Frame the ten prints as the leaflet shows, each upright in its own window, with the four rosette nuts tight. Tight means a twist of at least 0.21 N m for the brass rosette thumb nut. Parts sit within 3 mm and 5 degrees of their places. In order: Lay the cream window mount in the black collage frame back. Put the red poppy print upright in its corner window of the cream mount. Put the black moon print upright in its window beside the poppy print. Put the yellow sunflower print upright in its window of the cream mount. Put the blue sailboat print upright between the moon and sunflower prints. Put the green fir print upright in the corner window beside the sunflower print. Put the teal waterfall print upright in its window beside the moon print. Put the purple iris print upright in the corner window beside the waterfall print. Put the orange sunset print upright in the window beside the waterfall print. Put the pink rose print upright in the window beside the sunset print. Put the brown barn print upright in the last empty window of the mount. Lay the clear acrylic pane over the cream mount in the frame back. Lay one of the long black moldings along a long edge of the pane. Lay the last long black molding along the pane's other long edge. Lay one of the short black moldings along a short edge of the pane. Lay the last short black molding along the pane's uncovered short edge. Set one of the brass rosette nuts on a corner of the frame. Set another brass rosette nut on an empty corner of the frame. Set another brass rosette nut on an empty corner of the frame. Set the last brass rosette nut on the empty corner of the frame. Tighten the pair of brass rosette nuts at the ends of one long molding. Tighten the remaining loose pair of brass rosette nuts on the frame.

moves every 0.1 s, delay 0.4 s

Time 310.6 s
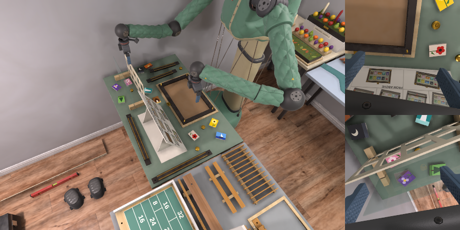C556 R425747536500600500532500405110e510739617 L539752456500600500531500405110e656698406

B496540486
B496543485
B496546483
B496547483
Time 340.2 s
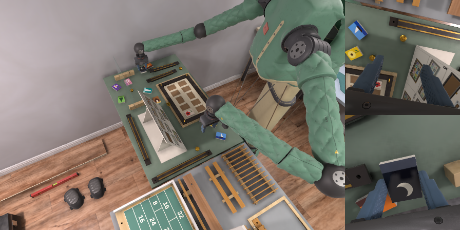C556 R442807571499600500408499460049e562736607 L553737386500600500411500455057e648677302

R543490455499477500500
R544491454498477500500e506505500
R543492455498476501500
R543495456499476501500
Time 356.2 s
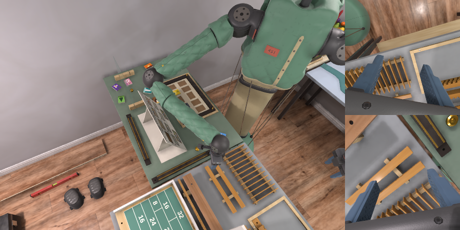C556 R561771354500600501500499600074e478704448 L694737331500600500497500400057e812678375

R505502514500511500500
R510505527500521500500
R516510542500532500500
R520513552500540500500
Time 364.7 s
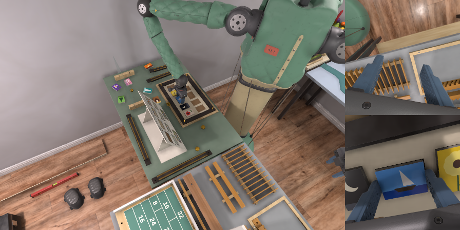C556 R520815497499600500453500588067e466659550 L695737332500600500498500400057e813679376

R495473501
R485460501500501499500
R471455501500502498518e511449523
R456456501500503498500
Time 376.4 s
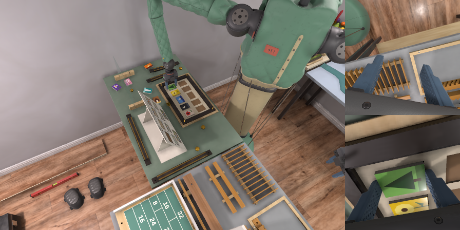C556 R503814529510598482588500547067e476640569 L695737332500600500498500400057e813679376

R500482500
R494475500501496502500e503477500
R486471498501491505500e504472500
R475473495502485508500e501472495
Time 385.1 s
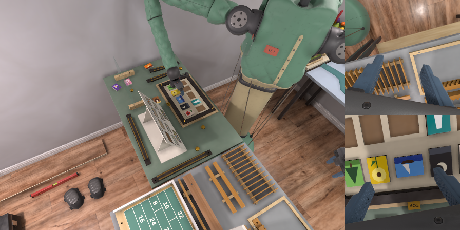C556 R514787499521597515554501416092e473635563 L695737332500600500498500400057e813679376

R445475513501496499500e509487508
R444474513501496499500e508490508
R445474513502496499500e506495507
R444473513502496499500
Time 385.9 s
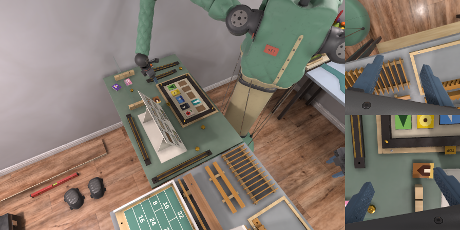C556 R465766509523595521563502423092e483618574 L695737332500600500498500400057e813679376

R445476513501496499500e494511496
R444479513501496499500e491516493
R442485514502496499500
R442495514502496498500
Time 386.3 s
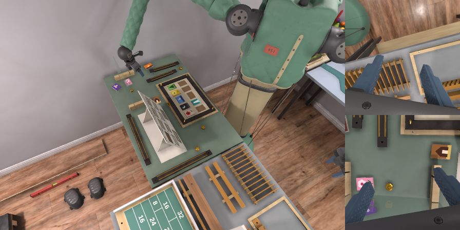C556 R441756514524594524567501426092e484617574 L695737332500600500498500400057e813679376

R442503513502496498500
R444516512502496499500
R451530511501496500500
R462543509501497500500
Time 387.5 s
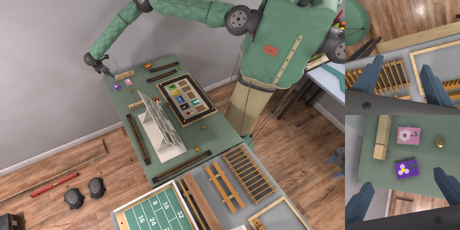C556 R386782526527591531576499435092e464657545 L695737332500600500498500400057e813678377

R502508501
hold
hold
hold
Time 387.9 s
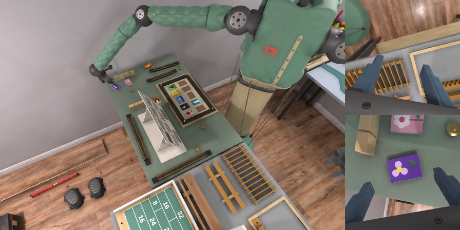C556 R386800526527591531576500435092e463669539 L695737331500600500498500400057e813678377

hold
hold
R501498499
hold
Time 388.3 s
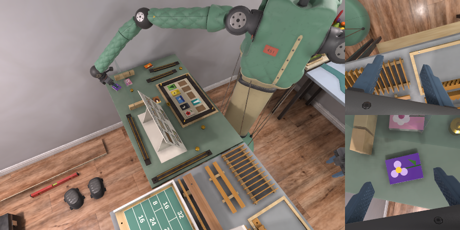C556 R386803526526591531576500435092e463670538 L695737332500600500498500400057e813678377

hold
hold
R505508503
R507519506
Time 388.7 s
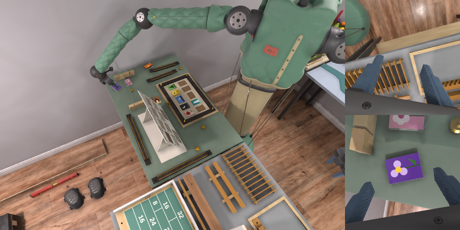C556 R386803526526591531576500435092e463671538 L695737332500600500498500400057e813678376

R508523506e499518487
R507520506
R506516505
R505511505500500500471
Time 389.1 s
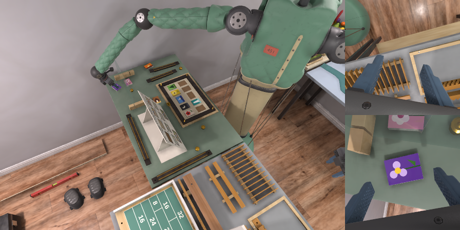C556 R387806526526591531576500435092e463671538 L695737332500600500498500400057e813678377

hold
hold
hold
hold
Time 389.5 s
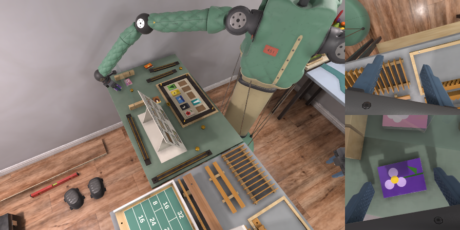C556 R389815529527591531576500435092e464677534 L695737331500600500498500400057e813678377

hold
R501498500500500500495
hold
hold
hold
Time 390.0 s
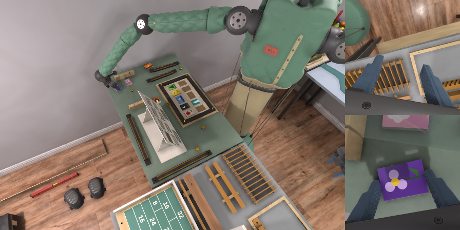C556 R389815529527591531576500435067e464678534 L695737332500600500498500400057e813678377

hold
R502497501
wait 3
R501489501
R502477501
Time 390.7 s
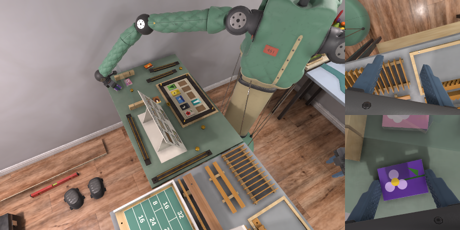C556 R389815529527591531576500435067e464678534 L695737332500600500498500400057e813678377

R501459501
R502444501
R501434501
R501432500
R502433501
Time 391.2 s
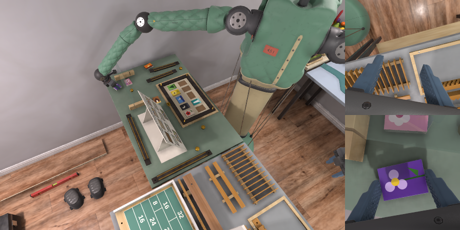C556 R389809529526591531576500435067e464670539 L695737331500600500498500400057e813678377

R502432500
R504434499
R509434498500498500500
R525445493499495500500e517466526
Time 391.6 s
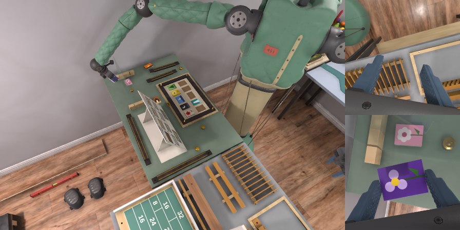C556 R389783529526591531576500435067e466650551 L695737332500600500498500400057e813678377

R543457488499492500500e520467528
R556474485499489500500
R562488482499488500500
R563499481499488499500
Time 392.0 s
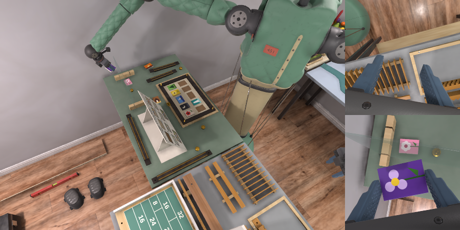C556 R392756528525592532578501437067e473633562 L695737332500600500498500400057e813678376

R563505480499488499500
R561513481499488499500
R561520481499488500500e501498501
R560522482499488500500e498503498
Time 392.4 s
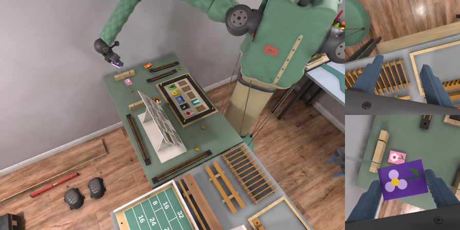C556 R412747523520592534586501448067e480622570 L695737332500600500498500400057e813678377

R560523482499488500500e495506495
R561523483500488499500e491509490
R560523483500489499500e489513489
R559523483500489500500e487517487
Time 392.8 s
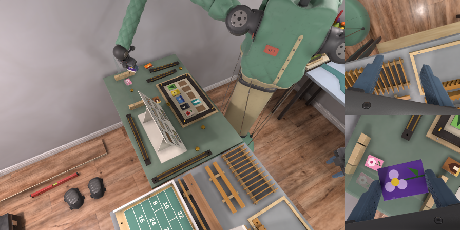C556 R437752514514592536593500464067e483617572 L695737331500600500498500400057e813679376

R558522482500489500500e485522484
R559522482501488499500e483527483
R559523483501488499500e482534480
R559523483501489500500e482540479
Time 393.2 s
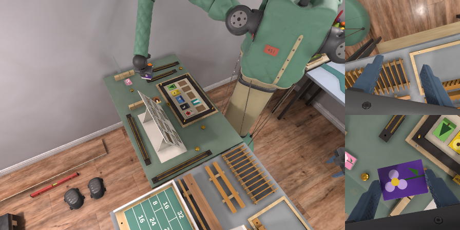C556 R465763506507592538599500483067e479621568 L695737332500600500498500400057e813679376

R560523482501489500500
R558523482502489499500
R557522483502488499500
R559523483502488499500
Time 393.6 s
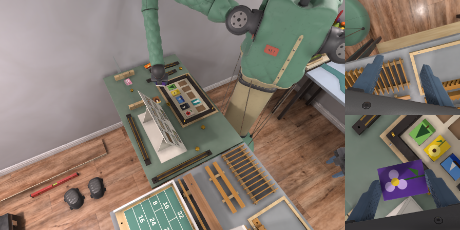C556 R486772499501592540600500498067e474630563 L695737331500600500498500400057e813679376

R559523482502489499500
R559523483502489499500
R558522483502488499500
R559523483502488499500e505574454
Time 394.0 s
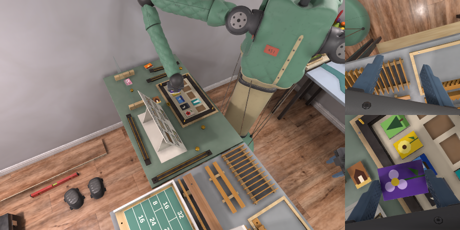C556 R511782492495591542599499515067e467650551 L695737332500600500498500400057e813679376

R557524483502489500500
R551527484502490500500
R543530488502492499500
R525527494502495499500
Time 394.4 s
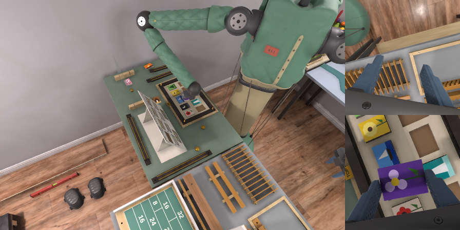C556 R536792484489590543595497532067e464679536 L695737331500600500498500400057e813679376

R508521499
R500512502500500500500
R499504502
hold
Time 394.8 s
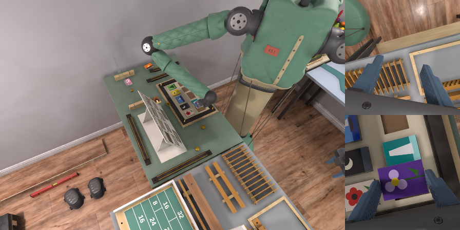C556 R557804477483588544589495545067e471708518 L695737331500600500498500400057e813678376

hold
hold
hold
R498500501
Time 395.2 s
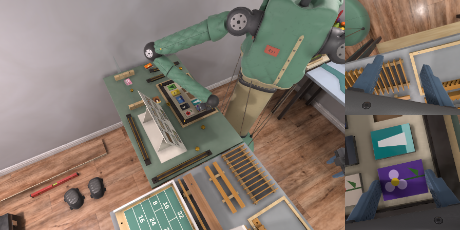C556 R560810477482588544588495546067e473713516 L695737331500600500498500400057e813678376

hold
R498500502
hold
hold
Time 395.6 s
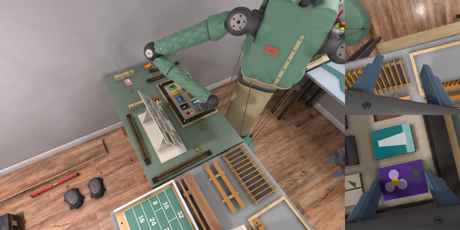C556 R560810477482588544588495546067e473713516 L695737331500600500498500400057e813678376

hold
R500504501
R500507500
R499505498
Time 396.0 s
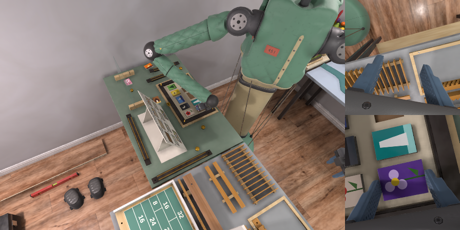C556 R559810477482588544588495546067e473712516 L695737331500600500498500400057e813678376

R498501497499501500500
R499501499495500501500
R500503501491500501500
R500503503493500501500
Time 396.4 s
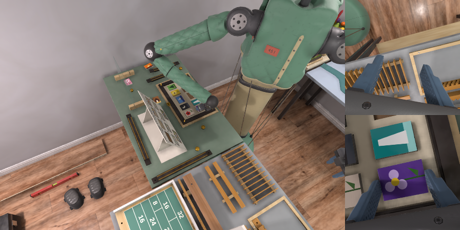C556 R559812477482588544588495546067e473713516 L695737331500600500498500400057e813678376

R501501504
hold
hold
hold
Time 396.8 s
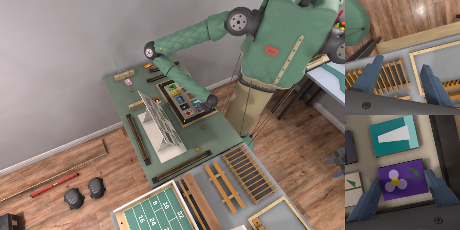C556 R559814476481591537589499546067e473712517 L695737331500600500498500400057e813678376

hold
R499499501500500500510
R499499501500500500507
hold
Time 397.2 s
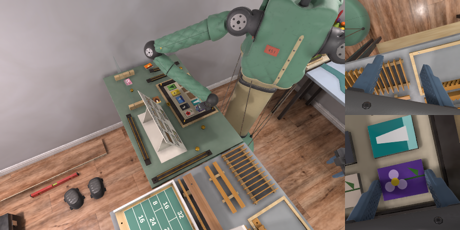C556 R559814477481591537589500546067e473712518 L695737331500600500498500400057e813678376

hold
R500498501
R500491501
R499481500499500500500
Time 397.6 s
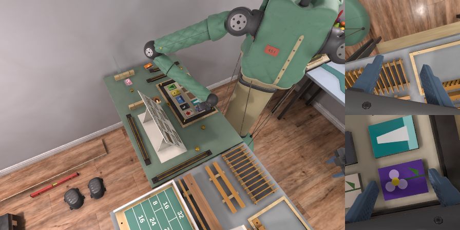C556 R559814476481591537589500546077e473712518 L695737331500600500498500400057e813678376

R491468494497500499500e488476504
R481460486494500497500
R469460475491500495500
R461467468489500494500
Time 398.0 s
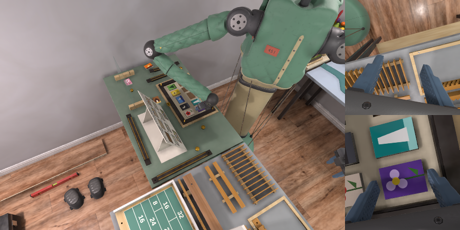C556 R559811476481591537589500546074e473712518 L695737331500600500498500400057e813678376

R455472463488500494500
R455476462487500494500
R454481461486500493500
R456485463487500493500
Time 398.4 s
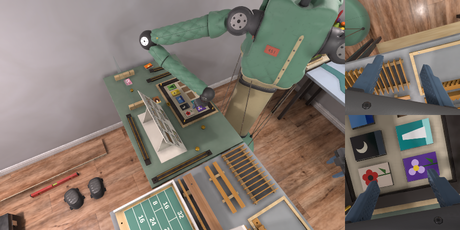C556 R549796468486595527589500546074e467697523 L695737331500600500498500400057e813678376

R465490471489500495500
R476494480492500497500
R487497490
R496498496
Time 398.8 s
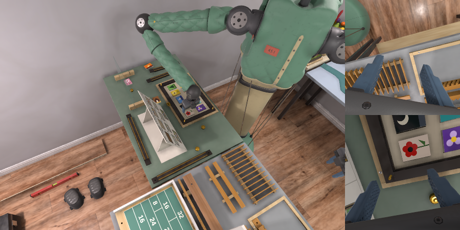C556 R528786450497600507589500546074e463673535 L695737331500600500498500400057e813678376

hold
hold
hold
hold
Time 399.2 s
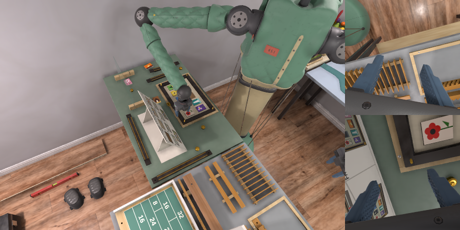C556 R521785444500600500589500546074e463669537 L695737331500600500498500400057e813678376

R501499502
R502499502
hold
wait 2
B500501498
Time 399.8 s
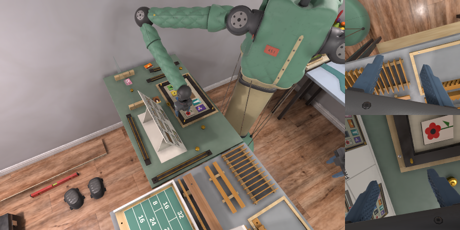C556 R522785444499600500589500546074e463669537 L695737331500600500498500400057e813678376

B499505489
B499510476
B499516464
B498521453
B497525443
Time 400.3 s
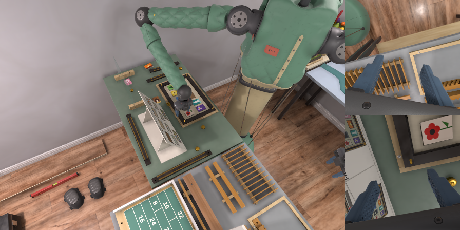C556 R522785445499600500589500546074e463669537 L694737331500600500498500400057e813678376

R502499500 B498529433
B498531428
B498533422
B498534422
